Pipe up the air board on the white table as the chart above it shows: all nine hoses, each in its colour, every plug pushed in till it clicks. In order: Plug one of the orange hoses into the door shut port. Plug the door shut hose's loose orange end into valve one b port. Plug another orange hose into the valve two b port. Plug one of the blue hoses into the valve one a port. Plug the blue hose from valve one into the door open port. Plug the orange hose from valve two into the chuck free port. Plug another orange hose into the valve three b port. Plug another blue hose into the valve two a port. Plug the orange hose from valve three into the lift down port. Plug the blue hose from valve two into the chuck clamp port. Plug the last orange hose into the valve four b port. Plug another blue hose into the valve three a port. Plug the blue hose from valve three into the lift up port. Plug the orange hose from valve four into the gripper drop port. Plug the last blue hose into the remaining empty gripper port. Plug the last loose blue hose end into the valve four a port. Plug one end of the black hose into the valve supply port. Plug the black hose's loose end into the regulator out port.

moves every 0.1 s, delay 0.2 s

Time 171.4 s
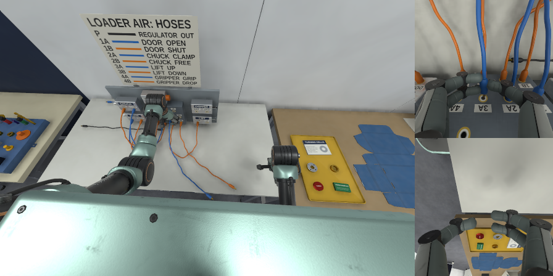C560 R581664296526596500497500600022t500480630i512519631m488519631e562627219 L444670378502597522401500511007t500513630i512490631m488488631e440615285

L501498505
L501498506501501500500i500512493
L501497508t500483488i500513492m500516491
L499498508t500481487i500515491m500518490
L499497509t500481486i500516490m500518489
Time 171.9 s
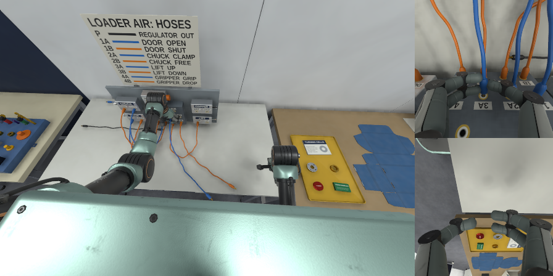C560 R581664297526596501497500600022t500480630i512519631m488519631e562627219 L445670381502597522401500511007t500513630i512490631m488488632e440614289

L500497508
L500496509t500481486
L500496511
L500495513
L500495514
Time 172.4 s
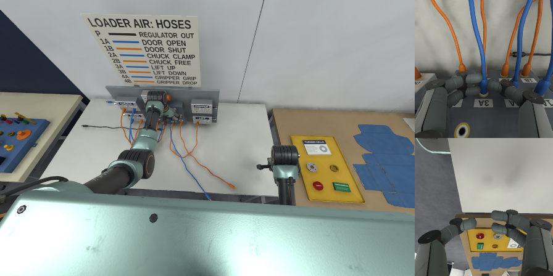C560 R581664297526596501497500600022t500480630i512519631m488519631e562627220 L445670383502598522401500512007t500513630i512490631m488488632e441612291

hold
hold
hold
hold
R500501500 L499495507
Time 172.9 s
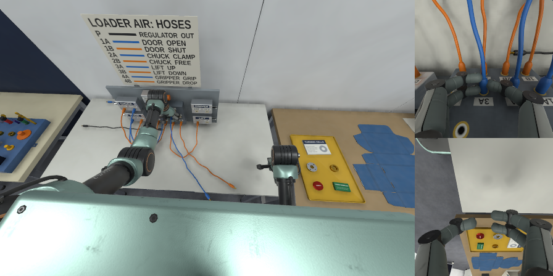C560 R581664297526596501497500600022t500480630i512519631m488519631e562627220 L445671385502598521401500512007t500513630i512490631m488488632e441611293

R500502498500501500500 L499495504t500484489i500513492m500515491
R500504496500504500500 L499495502t500494495i500503496m500505495
R501505494500507500500 L499495501t500505499i500494499m500496499
R501505492500509500500 Lt500508500i500492500m500493499
R501505491500511500500 L500494500t500509500i500491500m500492499
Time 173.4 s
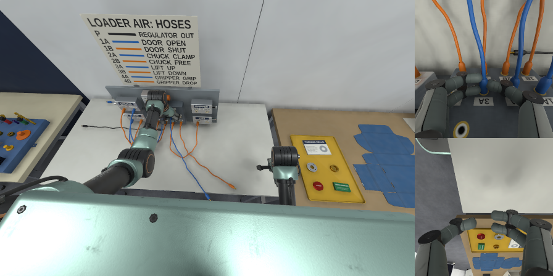C560 R581665296526596500500500600022t500480630i512519631m488519631e562627218 L445670383502598522401500512007t500513630i512489631m488488632e441612291

R500505490500514500500 L500493496t500505500i500494500m500495500
R500506490500516500500 L499488492t500501500i500498500
R501507489500517501500 L498482487
R501507490500517501500 L497481479i500501500
R501507489500518500500 L494486465
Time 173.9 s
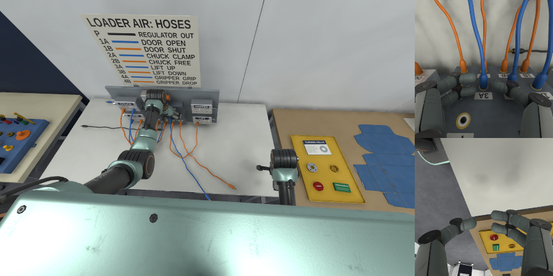C560 R581668291526596494522500598022t500480630i512519631m488519631e563626216 L445667383502597523401500512023t500521629i512480630m488481630e440613289

R501507489500518500500 L491493452500500499500
R501507489501518500500 L489499444
R500507489501517500500 L488501441501500500500
R501507489500518500500 L487503438
R501507489500517501500 L487502439
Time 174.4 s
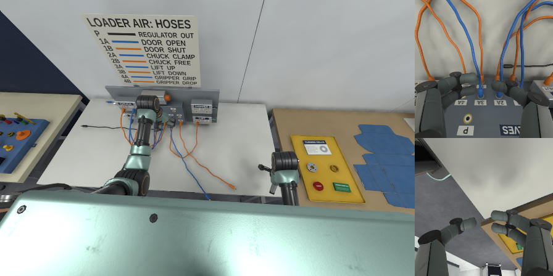C560 R581672286522597487551500586022t500480630i512519631m488519631e568625215 L441662364503597524401500511022t500520629i512481630m488481630e435622272

R501506491500516501500 L488502439500500499500
R501506492501515500500 L488502439
R501505492501513500500 L488502441501500500500
R500505492500510500500 L488502444
R501504492500508500500 L490502450
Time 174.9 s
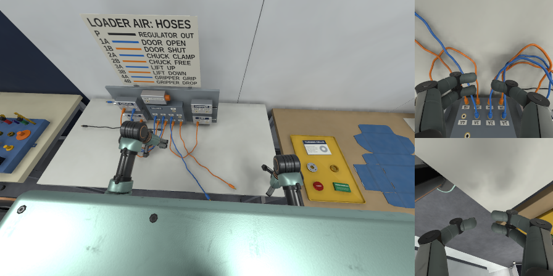C560 R582676281517597481574500567022t500480630i512519631m488519631e573624213 L434663333503597525401500511022t500520629i512481630m488481630e420626242

R501504493500507500500 L492502459500500499500
R501503495 L495501472
R500502497500502501500 L497500484
L499499493
R501500499500500500500
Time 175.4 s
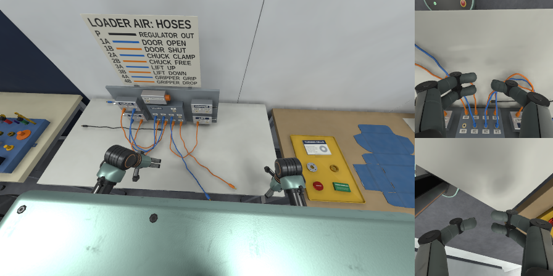C560 R582679278514597479583500556022t500480630i512519631m488519631e576623211 L430664310503596526401500511022t500520629i512481630m488481630e402614220

hold
hold
L499500499
B501505500
B501514500
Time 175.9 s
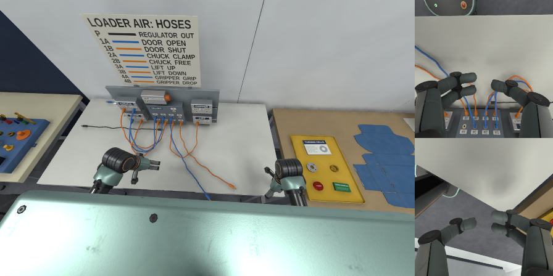C560 R582679278514597479583500555022t500480630i512519631m488519631e577623210 L430664308504596526401501511022t500520629i512481630m488481630e400613218

B502526500
B504536500
B505545500
B506553500
B506560500
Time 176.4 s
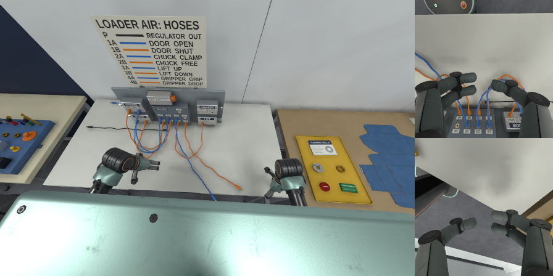C560 R581679278513597479583501555022t500480630i512519631m488519631e577623211 L429664308503596526401500511022t500520629i512481630m488481630e400612219

R499499500 B507564500
B507568500
B507571500
B507570500
B507570500
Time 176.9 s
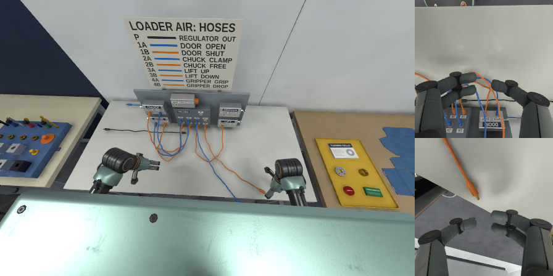C560 R582679278513597479583500555022t500480630i512519631m488519631e580623210 L429664308503597526401500511022t500520629i512481630m488481630e402612218

B507565500
B507561500
B506556500
B505548500
B504540500
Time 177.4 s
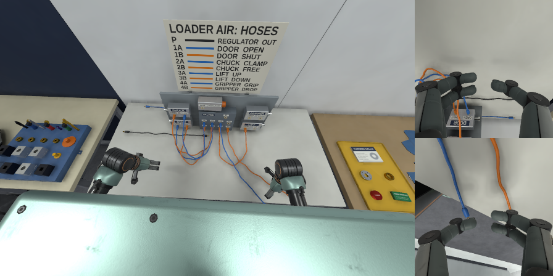C560 R582679278514597479583500555022t500480630i512519631m488519631e580623210 L430664308504596526401501511022t500520629i512481630m488481630e403612218

B503531500
L503498499 B502520500
B501509500
hold
hold
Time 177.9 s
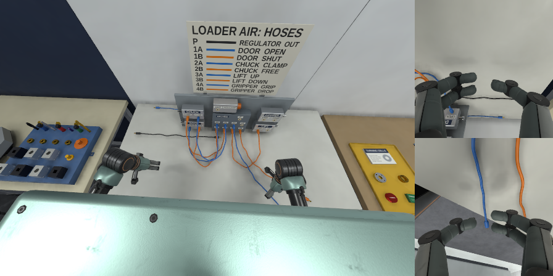C560 R583679278514597479583500555022t500480630i512519631m488519631e579623210 L430664308504597526401501511022t500520629i512481630m488481630e402613218

hold
hold
hold
R499505500
R500514499
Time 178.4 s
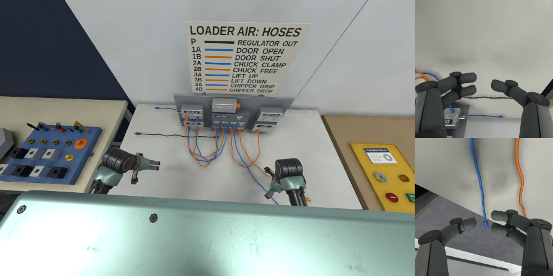C560 R582679278514597479583500555022t500480630i512519631m488519631e577623211 L429664308503596526401501511022t500520629i512481630m488481630e399613219

R501523499
R500529499
R500528500
R500523500
R500515500
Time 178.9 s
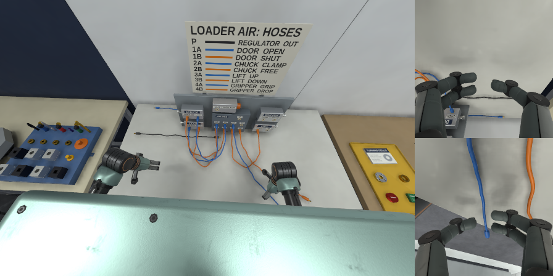C560 R582689278513597479583501555022t500480630i512519631m488519631e574623211 L429664308503597526401501511022t500520629i512481630m488481630e399613219

R500509499
R500504499
hold
hold
hold
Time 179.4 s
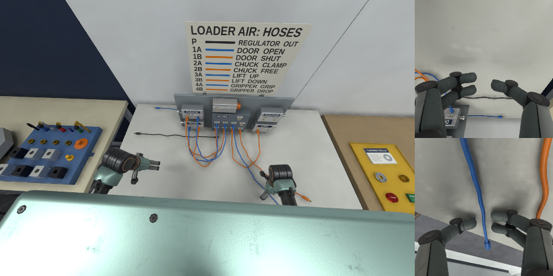C560 R582695278514597479583500555022t500480630i512519630m488519631e572624212 L429664308504597526401501511022t500520629i512481630m488481630e400613219

Rt500505500i500496501m500495500
hold
Ri500496501m500495500
Rt500503500i500496501m500495500
Rt500503500i500496501m500495500
Rt500503500i500496501m500495500
Rt500504500i500496501m500495500
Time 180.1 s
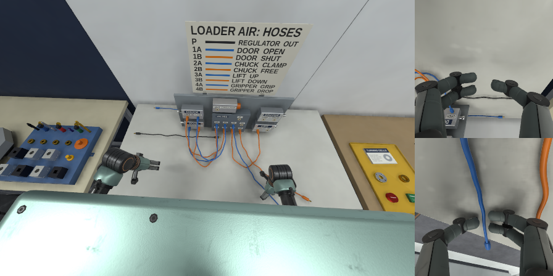C560 R582695278514597479583500555012t500485630i512514630m488514631e572624212 L429664308504597526401501511022t500520629i512481630m488481630e400613218

Rt500504500i500496501m500495500
Rt500504500i500495501m500495500
Rt500504500i500495501m500495500
R501497499t500505499i500495500m500495499
R501493499t500505499i500495500m500495500
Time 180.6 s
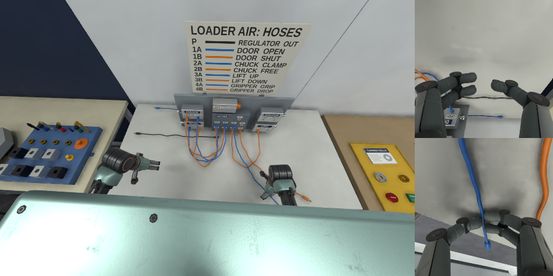C560 R582695278514597479583500555000t500490630i512508630m488507631e572624212 L429664308504597526401501511022t500520629i512481630m488481630e400613218

R503487502500497500500t500506499i500494499m500496500
R507480509500493500500t500503497i500497498m500499499
R513480518500487500500t500507495i500494496m500496497
R519483528501480500500t500510492i500491494m500494495
R523490534501476500500m500493496
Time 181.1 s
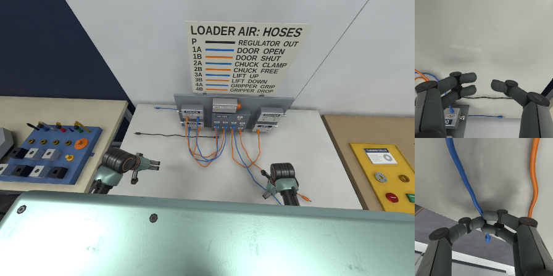C560 R583690279514597480581500559000t500492632i512506633m488502631e574624212 L429664308504597526401501511022t500520629i512481630m488481630e400613219

R524495536500476500500i500491495
R525499536500476499500
R524501535500476499500
R523504535500476500500
R523506535500477500500
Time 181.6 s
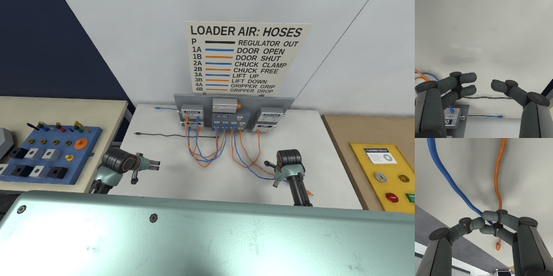C560 R595686296521597487552500585000t500493630i512505631m488500630e581625224 L429664308504597526401501511022t500520629i512481630m488481630e399612218

R521510531501479500500
R516514523501484500500
R510515513500489500500
R504513505
R500508500
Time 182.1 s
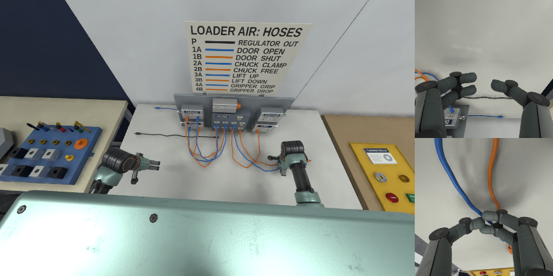C560 R606690313524597496517500599000t500493630i512505632m488500630e585624236 L429664308504597526401501511022t500520629i512481630m488481630e399612218

L500499499
hold
R500499499501500500500
hold
hold
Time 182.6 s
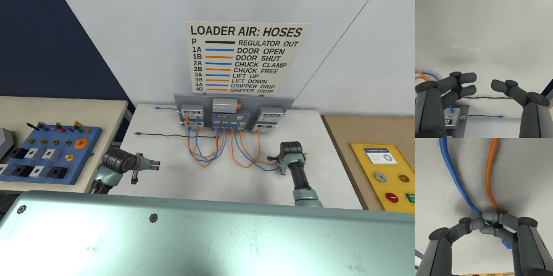C560 R607694314524597497513500599000t500493630i512505632m488500630e585624238 L430664308504597526401501511022t500520629i512481630m488481630e400613218

hold
Rt500507495i500493496m500498498
Rt500499498i500501498m500506500
Rt500490499i500510499m500514501
Rt500487500i500513499m500514500
Rt500488501i500513500m500515501
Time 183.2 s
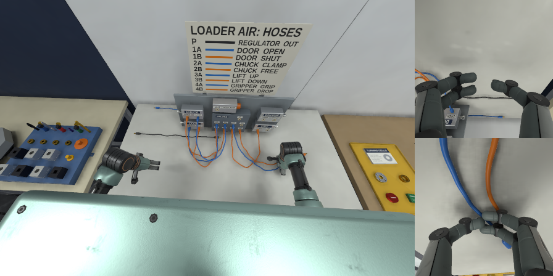C560 R607694314524597497513500599000t500493630i512506631m488501630e585624238 L429664308504597526401501511022t500520629i512481630m488481630e400613218

Rt500494500i500507500
hold
hold
hold
hold
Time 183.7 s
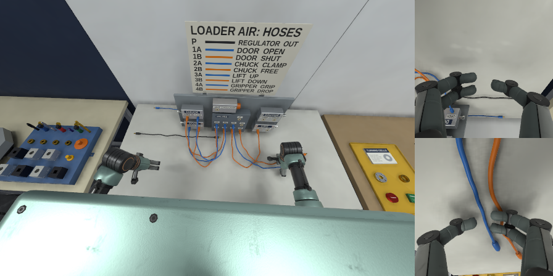C560 R607694314524597497513500599021t500480629i512519630m488518630e585624238 L429664308504597526401501511022t500520629i512481630m488481630e400613218

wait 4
R500495500
R500490499
R502484499
R507479498
R518477498500499500500
R531479496499498500500
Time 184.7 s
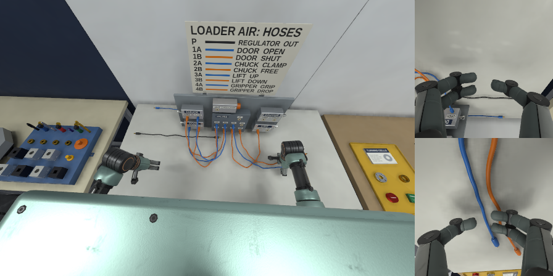C560 R607691314524597497513500599022t500480629i512519630m488519630e586624237 L429664308504597526401501511022t500520629i512481630m488481630e400613218

R540481496499498500500
R539482496500498500500
R532485496
R520489497
R510493498
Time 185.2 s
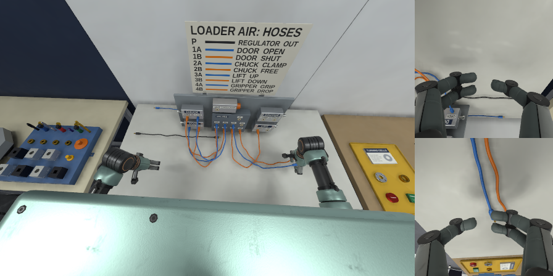C560 R622681313525597498510500600022t500480629i512519630m488519630e601617236 L429664308504597526401501511022t500520629i512481630m488481630e399613218

hold
hold
hold
hold
R500503502500495500500
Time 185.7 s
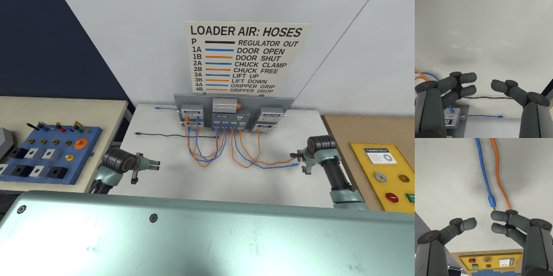C560 R628678312525597498509500600022t500480629i512519630m488519630e607613235 L429664308503597526401501511022t500520629i512481630m488481630e400613218

R500508505500490500500
R500516509500484500500
R501522511500480500500
R501526508500484500500
R501524504500491500500
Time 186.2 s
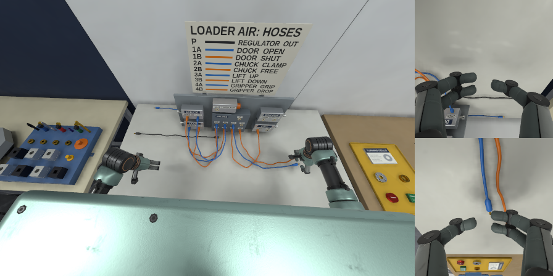C560 R628683316524597502492500600022t500480629i512519630m488519630e605615236 L429664308503597526401501511022t500520629i512481630m488481630e400613218

R499521501501496500500
R500516500
R500511499
R500506499500500500500
hold
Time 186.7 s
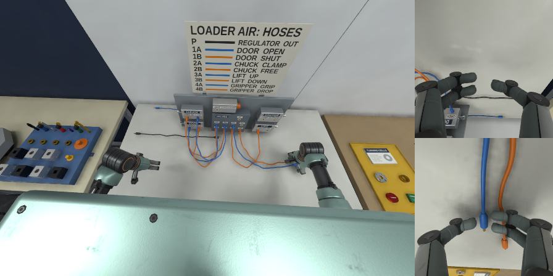C560 R628694318524597505480500598022t500480629i512519630m488519630e599618239 L429664308503597526401501511022t500520629i512481630m488481630e400613218

hold
R497502498t500505500i500497501m500496500
R496503498t500506500i500496501m500495500
R496502497
Rt500503500i500496501m500495500
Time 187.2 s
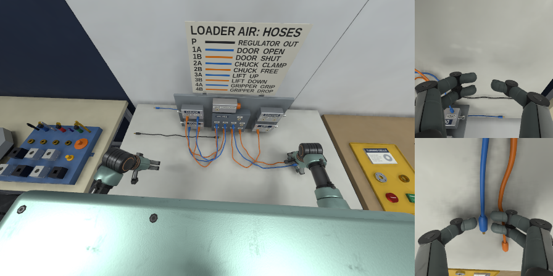C560 R628695318524597505480500598019t500482629i512517630m488518630e599618240 L429664308503597526401501511022t500520629i512481630m488481630e400613218

Rt500502500i500496501m500495500
R499502497t500503500m500495500
Rt500498500i500495500m500501500
Rt500506496i500494497m500494497
Rt500513491i500489494m500488493
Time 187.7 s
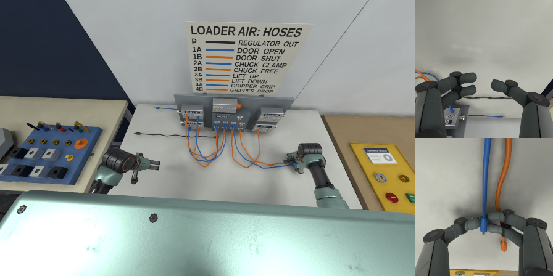C560 R627695318524597506480499598010t500486630i512514631m488512631e599618239 L430664308504597526401501511022t500520629i512481630m488481630e400613218

Rt500519487i500486491m500483490
Ri500487493
R500501497
R500496497i500486493
R499489498499498500500
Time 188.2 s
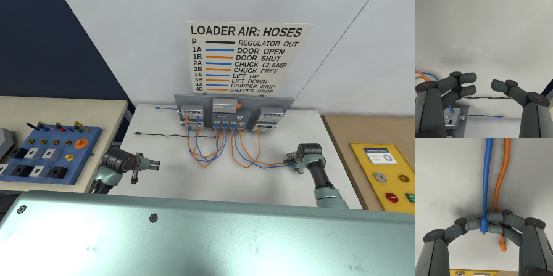C560 R627695318524597505480499598008t500487629i512512629m488513631e599618239 L430664308504597526401501511022t500520629i512481630m488481630e400613218

R494482504500491500500t500518487m500482490
R487479511500483500500t500516490i500488494m500484492
R479481520500475500500t500514491i500490495m500486493
R474483529500469501500
R472484537500465501500m500486492
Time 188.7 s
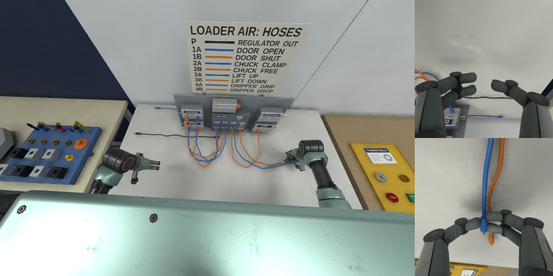C560 R623688321523597509464500593007t500487630i512511630m488512631e599618238 L429664308503597526401500511022t500520629i512481630m488481630e399613218

R471483541500464501500t500516489i500488493m500484491
R470486540500465501500t500518487i500487492m500483490
R468489537500464501500t500516489i500488493m500484491
R468496530500465500500
R468500526500466500500t500514490i500490494m500485492
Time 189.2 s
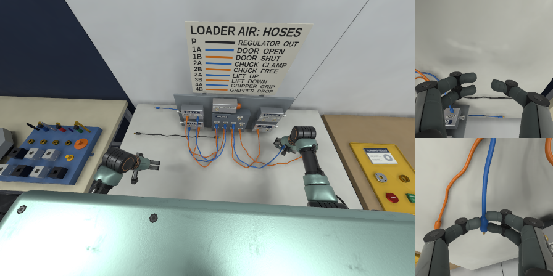C560 R609681341512597520417499555007t500487630i512511630m488512632e592620249 L429664308503597526401501511022t500520629i512481630m488481630e400613218

R472504522500469499500
R478506520500475499500
R487506516500484499500
R495503512500493500500
R499501507
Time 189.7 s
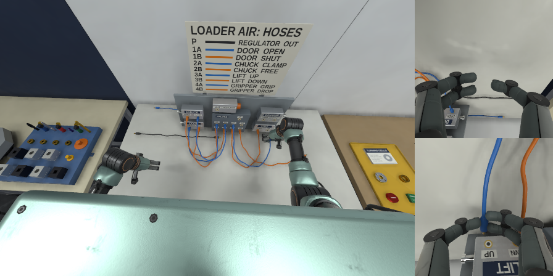C560 R594683354501597522400500505007t500487630i512511630m488512632e583620261 L430664308504597526401501511022t500520629i512481630m488481630e400613218

hold
hold
hold
hold
hold
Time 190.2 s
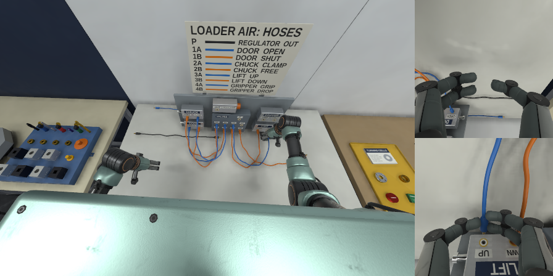C560 R594683356500597522400500502007t500487630i512511630m488512632e581619265 L429664308504597526401501511022t500520629i512481630m488481630e399612218

R501499499
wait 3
R500498500
R501497501501500500500
R501496502
R501495503
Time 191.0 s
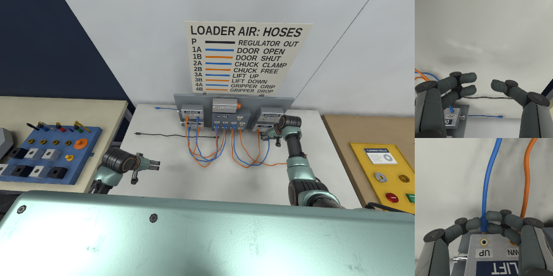C560 R594683357500597523400500502007t500487630i512511630m488512632e581619265 L429664308504597526401501511022t500520629i512481630m488481630e400613218

R500495503501499500500
R500496503
R501497503
R501498505
R500499505
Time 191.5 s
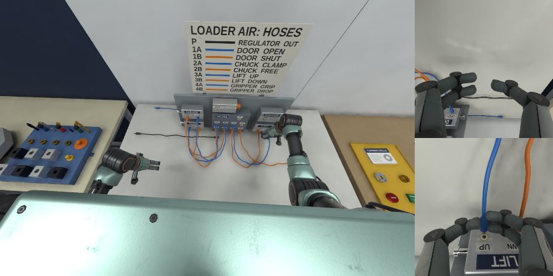C560 R594682359500597524400500501007t500487630i512511630m488512632e582619266 L429664308504597526401501511022t500520629i512481630m488481630e400612218

R500499505
R500499505
R500498505
R501498505
R501497507t500516489i500488493m500484491
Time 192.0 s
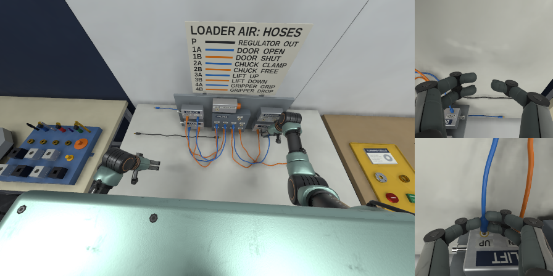C560 R595682361500597524400500501007t500487630i512510630m488512632e581617269 L430664308504597526401501511022t500520629i512481630m488481630e400613218

R501497508t500518488i500487492m500482490
R501497510t500519486i500486491m500481489
R501497509i500485491
R501496511
R501495513
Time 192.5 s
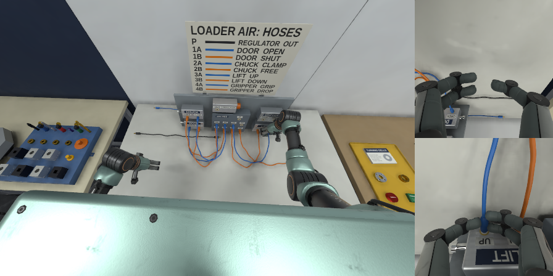C560 R595682364500597523400500501007t500488630i512510631m488512632e581616273 L430664308504596526401501511022t500520629i512481630m488481630e400613219

R501495515
R501495515
hold
hold
R501495508t500519486i500485490
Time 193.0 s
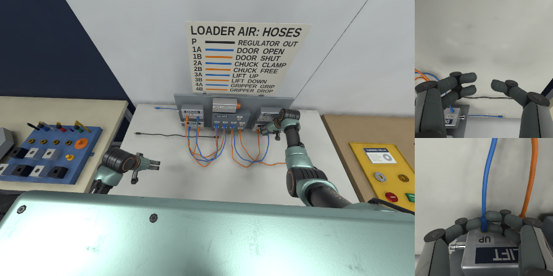C560 R595682366500597522400500501007t500488630i512510631m488512632e580615276 L430664308504596526401501511022t500520629i512481630m488481630e400613219

R501494505t500514490i500490493m500486492
R501495504t500502497i500501497m500498496
R500495503t500493500i500508499m500506498
Rt500492501i500509500m500507499
R500495500t500491501i500508500m500507500
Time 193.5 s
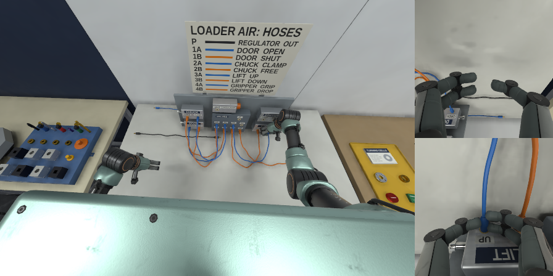C560 R595682365500597523400500501008t500487629i512511630m488513631e580615273 L429664308503597526401501511022t500520629i512481630m488481630e400613218

R500494495t500496500i500504501
R501488492t500499499i500501500
R503483489500502500500m500500501
R507481485500505500500i500499500m500499500
R517484480500514500500
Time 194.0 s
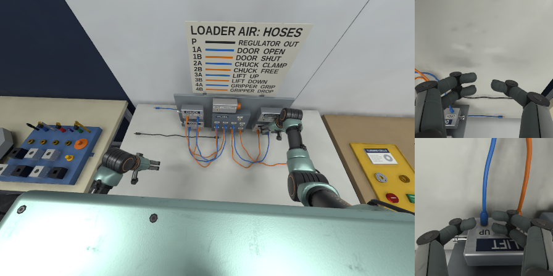C560 R595677363500597524400500501023t500479629i512520631m488520630e581616271 L429664308504597526401501511022t500520629i512481630m488481630e400612218

R529490477500522500500
R538496474500528500500
R541500473501530500500
R541501473501531500500
R541501473501532500500
